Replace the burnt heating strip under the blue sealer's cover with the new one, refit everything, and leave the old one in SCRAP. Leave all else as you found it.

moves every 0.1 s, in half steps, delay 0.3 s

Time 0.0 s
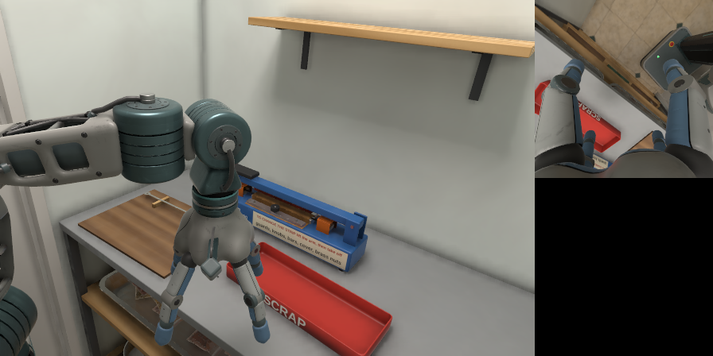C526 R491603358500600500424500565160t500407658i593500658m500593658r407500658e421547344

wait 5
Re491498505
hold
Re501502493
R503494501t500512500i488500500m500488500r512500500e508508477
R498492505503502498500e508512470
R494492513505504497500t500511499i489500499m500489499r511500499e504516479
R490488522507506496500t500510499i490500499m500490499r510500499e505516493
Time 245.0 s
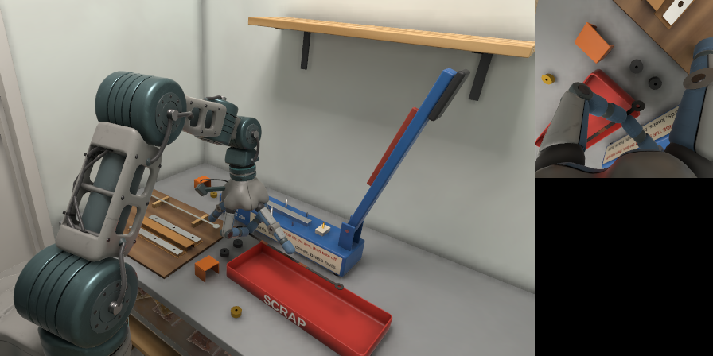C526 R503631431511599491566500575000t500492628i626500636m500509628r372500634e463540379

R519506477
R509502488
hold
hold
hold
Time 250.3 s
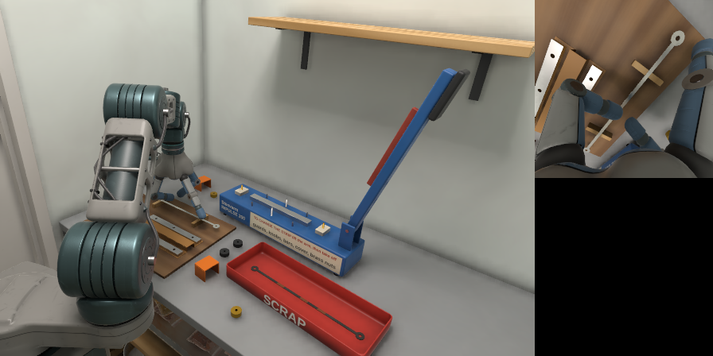C526 R446638483500600500570500572011t500485628i624500638m500515628r375500638e448550415

R500508500
R500518500
R500524500
R502526499
R502526499
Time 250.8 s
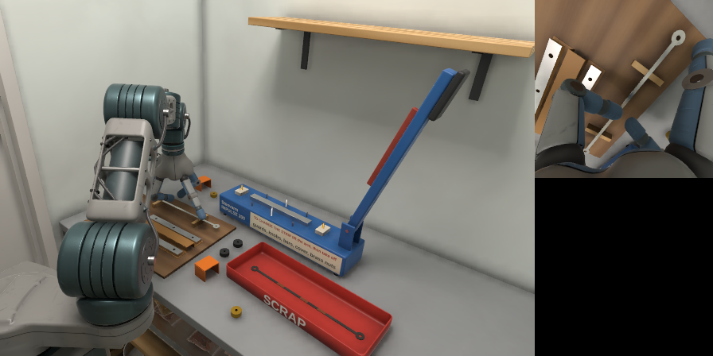C526 R446639483500600500570500572011t500485628i624500638m500515628r375500638e448551415

R499522498
R500512500
R500504500
hold
hold
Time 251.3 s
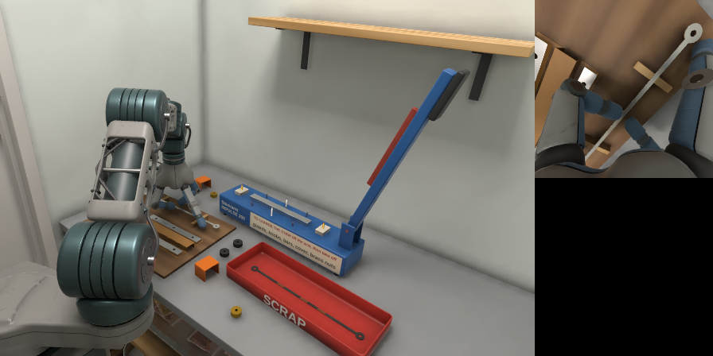C526 R446645483500600500570500572011t500485628i624500638m500515628r375500638e448553417

Rt500505500m500495500
hold
Rt500505500m500495500
Rt500505500m500495500
Rt500503500m500497500
Rt500501499i498500502m500498498r502500502
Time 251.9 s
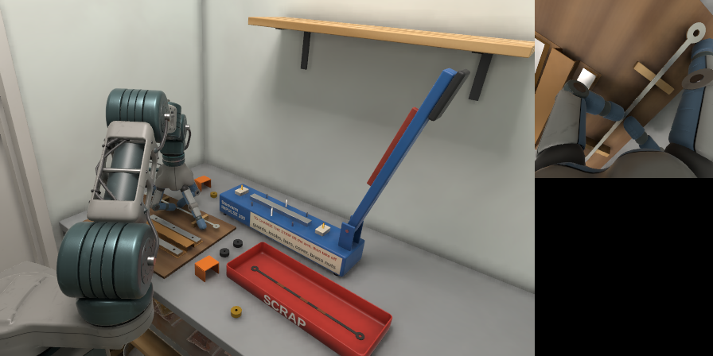C526 R446646483500600500570500572003t500489628i624500638m500511628r375500638e448553417

Rt500501498i495500505m500497497r506500505
Ri493500506r507500506
Rt500502499i493500506m500497498r507500506
Ri501500499r499500499
Ri501500499r499500499
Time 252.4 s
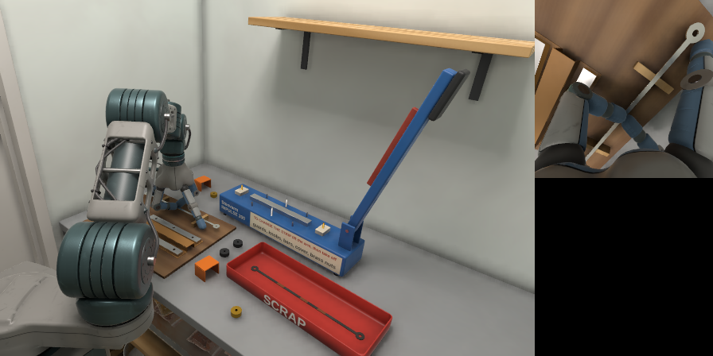C526 R446646483500600500570500572000t500492627i621500641m500508627r379500641e448553417

hold
Ri501500499r499500499
hold
Ri501500499r499500499
Ri501500499r499500499
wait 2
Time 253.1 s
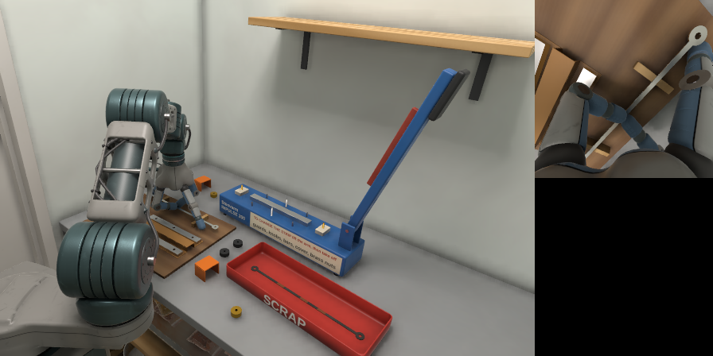C526 R446645483500600500570500572000t500492627i622500640m500508627r379500640e448553417

hold
R500494500
R500488500
R500484500
R500484500
R500484500
R500484500
R500482500
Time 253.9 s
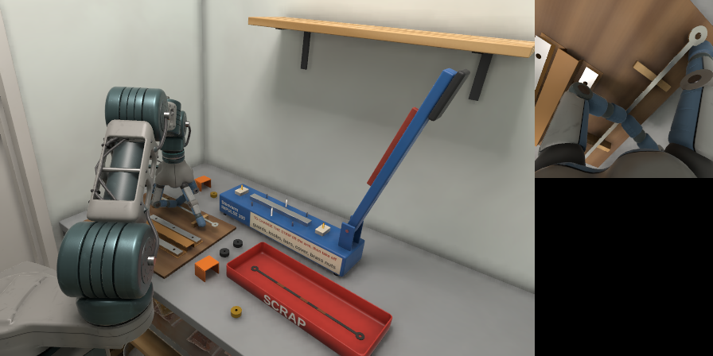C526 R446643483500600500570500572000t500492628i622500640m500508628r378500640e448552416

R500480500
R500482500
R500484500
R500490500e498506497
Re500508496
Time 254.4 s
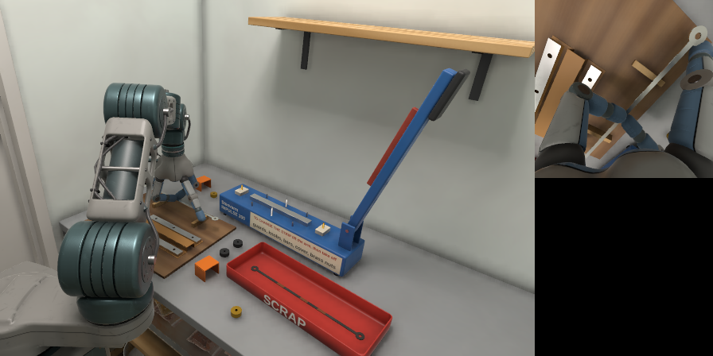C526 R446638483500600500570500572000t500492628i622500640m500508628r378500640e448550415

hold
hold
R512498498
R528494496500502500500
R546488492
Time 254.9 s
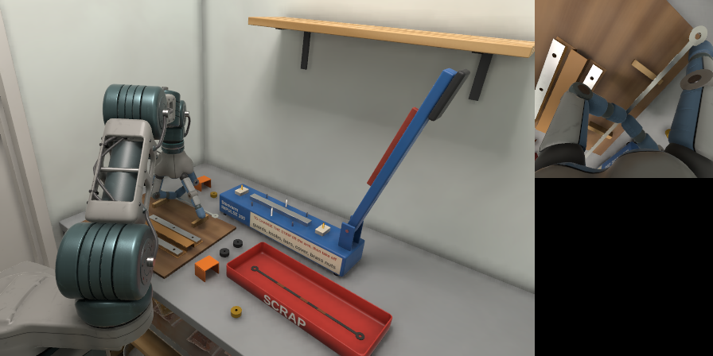C526 R446637483500600500570500572000t500492628i622500640m500508628r378500640e448551414

R559484490
R573482486500502500500
R581480484500504500500
R583480485
R582480486499502498500
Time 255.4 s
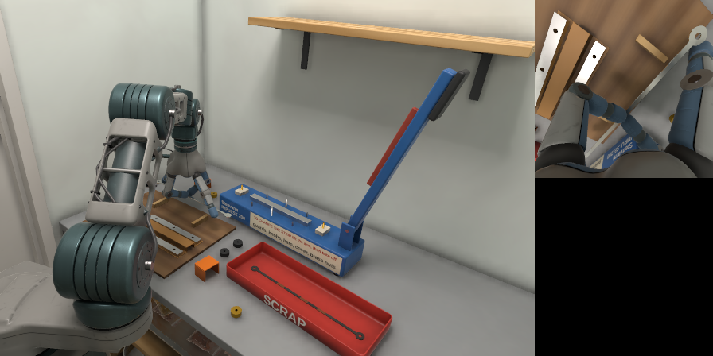C526 R459633481500600500571500571000t500492628i622500640m500508628r378500640e454549411

R582480486499502498500
R583480485499504498500
R583480485e532508496
R583482485e534512499
R583484485500502500500e536512498
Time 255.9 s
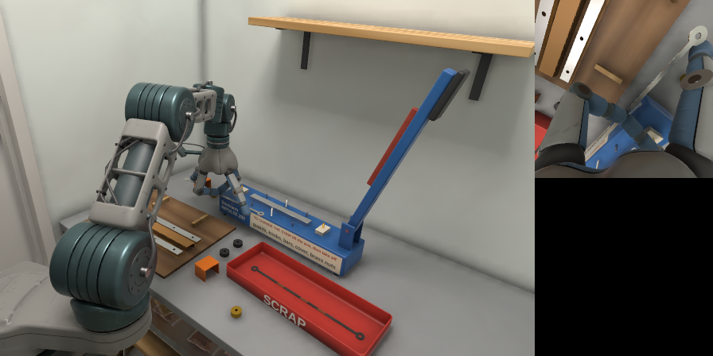C526 R482628477500600500573500569000t500492628i622500640m500508628r378500640e463549409

R583484485499504498500
R582486486499504498500
R580488487
R569500488500502500500
R554512490
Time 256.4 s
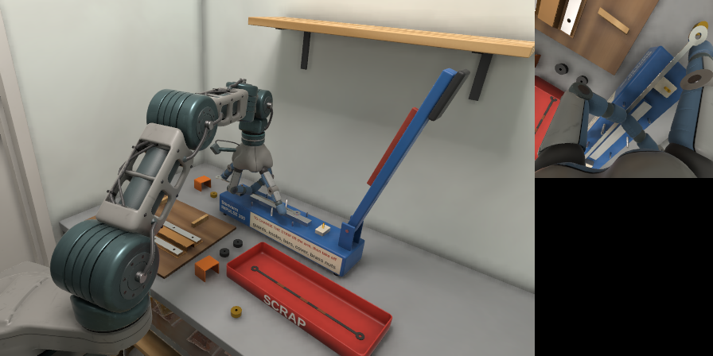C526 R504623472501600499574500567000t500492628i622500640m500508628r378500640e472551409

R532516496
R517516497
R506510499
hold
hold
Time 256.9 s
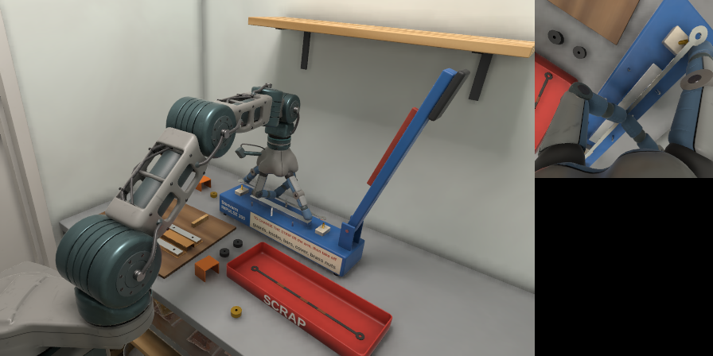C526 R517626470500600499575500566000t500492628i622500640m500508628r378500640e478555410

hold
R500502500499500498500
R500506500
R500508500
R500510500
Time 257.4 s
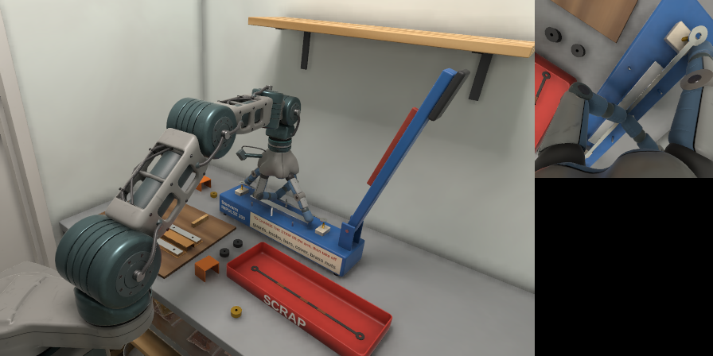C526 R517626470501600499575500566000t500492628i622500640m500508628r378500640e478555410

R500510500
R500510500
hold
Ri501500499r498500498
Ri501500499
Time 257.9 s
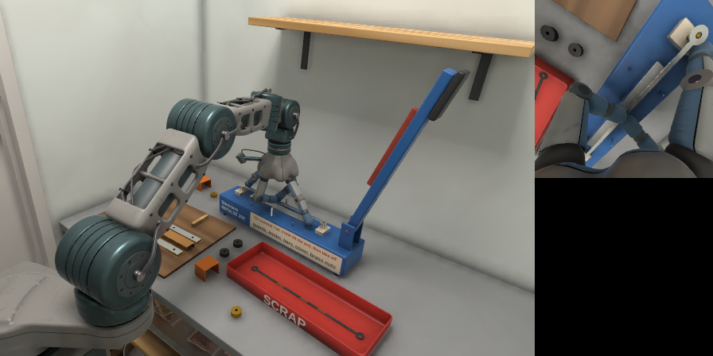C526 R517628470501600499575500566000t500492628i622500639m500508628r378500640e478555410

Ri501500499
Rt500501499m500498498r499500499
Rm500499500r500500501
Rt500499500i499500501m500501500r501500501
Rt500496500m500504500
Rt500494500m500506500
Rt500493500m500507500r499500499
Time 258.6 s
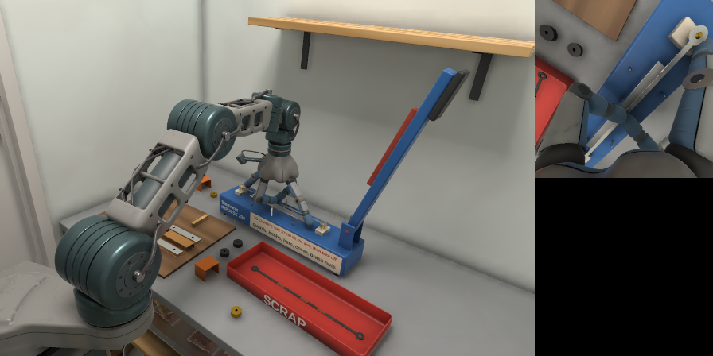C526 R517629470501600499575500566000t500492628i624500637m500508628r376500638e478556410

hold
Ri499500501
hold
Ri499500502
hold
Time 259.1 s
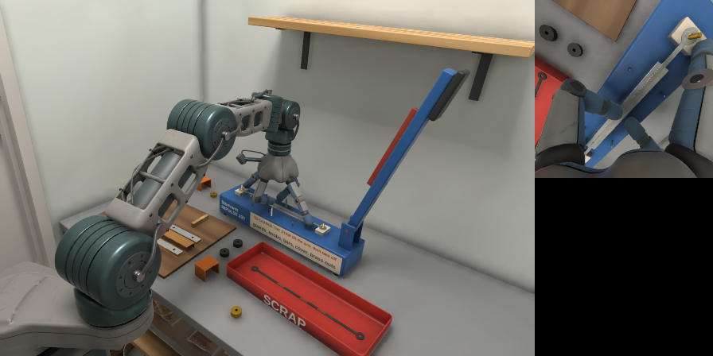C526 R517629470501600499575500566013t500484628i624500638m500516628r377500639e478556410

R500500500500504500500i499500501
R500498500500510500500
R500494500500516500500i501500499
R498488501500518500500i500500499
R500468500499512498500
R500450500
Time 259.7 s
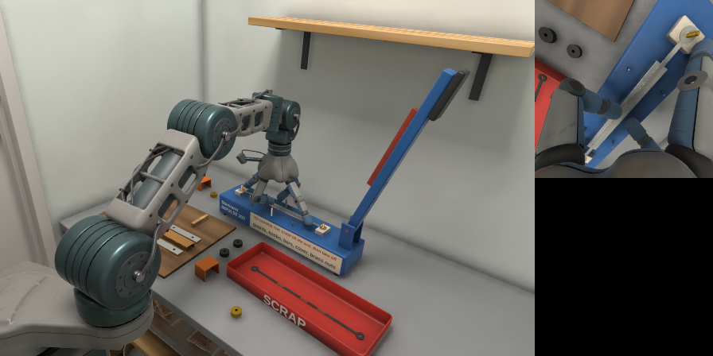C526 R517628470501600499578500562014t500483628i624500639m500517628r377500638e478555410

R498452501
R500466500500500500500
R500484500i501500500
hold
R499500498
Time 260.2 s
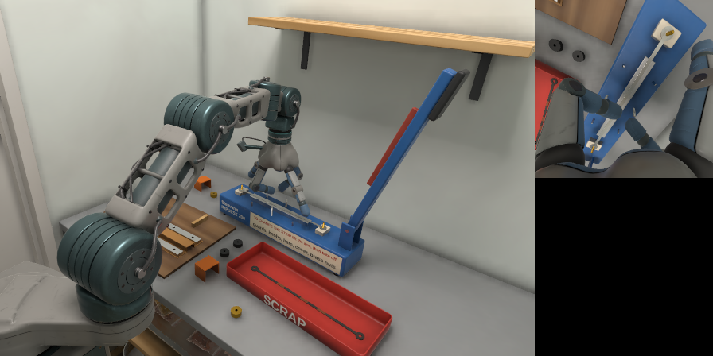C526 R517619470501600499582499557014t500483628i623500638m500517628r377500638e477552411

hold
hold
hold
Rt500498504i498500502m500502504r501500501
Rt500483520i492500507m500517520r508500507
